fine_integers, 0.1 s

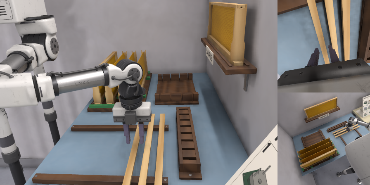R 596 -191 50, 0 0 -100, 100 0 0, 32. Base. Camera 714 -818 458, -14 92 -36, 99 12 -7
59626,-19093,5027,-22223,-22199,22,3206,0,0,0

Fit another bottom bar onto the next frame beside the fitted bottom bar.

59484,-19091,3727,-22317,-22102,19,3206,-17,0,1
